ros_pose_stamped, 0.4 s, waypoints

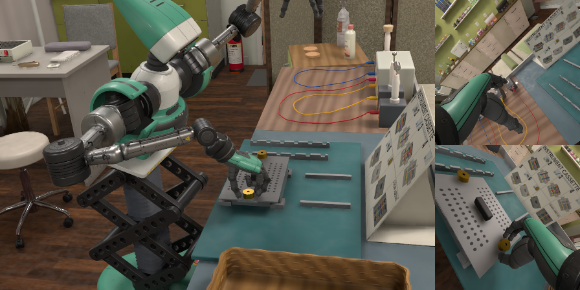R 474 -271 69, 0 -2 -100, 81 59 -1, 36, tips 15 21 124, 24 72 125, 6 72 125, -10 41 64, -22 39 58. L 480 280 410, 0 0 -100, -100 0 0, 96, tips 15 12 123, 21 -106 124, 4 -106 125, -13 -107 122, -28 -104 102. Base. Camera 893 -1366 765, -37 82 -43, 92 38 -8
right_pose: {position: {x: 0.4739, y: -0.2712, z: 0.0689}, orientation: {x: 0.454, y: 0.891, z: -0.007, w: 0.005}}
right_gripper: {position: 0.0359}
right_thumb: {thumb_x: 0.0153, thumb_y: 0.0211, thumb_z: 0.1243}
right_index: {index_x: 0.0242, index_y: 0.0720, index_z: 0.1252}
right_middle: {middle_x: 0.0061, middle_y: 0.0720, middle_z: 0.1248}
right_ring: {ring_x: -0.0102, ring_y: 0.0409, ring_z: 0.0637}
right_little: {little_x: -0.0219, little_y: 0.0394, little_z: 0.0580}
left_pose: {position: {x: 0.4798, y: 0.2802, z: 0.4099}, orientation: {x: 0.708, y: -0.707, z: 0.000, w: 0.000}}
left_gripper: {position: 0.0960}
left_thumb: {thumb_x: 0.0151, thumb_y: 0.0120, thumb_z: 0.1231}
left_index: {index_x: 0.0211, index_y: -0.1057, index_z: 0.1242}
left_middle: {middle_x: 0.0040, middle_y: -0.1062, middle_z: 0.1253}
left_ring: {ring_x: -0.0125, ring_y: -0.1069, ring_z: 0.1215}
left_little: {little_x: -0.0281, little_y: -0.1044, little_z: 0.1022}
base: {forward: 0.0000, left: 0.0000, turn_left: 0.000}

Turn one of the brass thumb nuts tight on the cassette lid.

right_pose: {position: {x: 0.4747, y: -0.2689, z: 0.0688}, orientation: {x: 0.025, y: 1.000, z: -0.002, w: 0.004}}
right_gripper: {position: 0.0360}
right_thumb: {thumb_x: 0.0152, thumb_y: 0.0213, thumb_z: 0.1243}
right_index: {index_x: 0.0243, index_y: 0.0730, index_z: 0.1256}
right_middle: {middle_x: 0.0061, middle_y: 0.0721, middle_z: 0.1248}
right_ring: {ring_x: -0.0102, ring_y: 0.0407, ring_z: 0.0651}
right_little: {little_x: -0.0211, little_y: 0.0389, little_z: 0.0583}
left_pose: {position: {x: 0.4802, y: 0.2805, z: 0.4093}, orientation: {x: 0.708, y: -0.707, z: 0.000, w: 0.000}}
base: {forward: 0.0002, left: -0.0001, turn_left: -0.001}
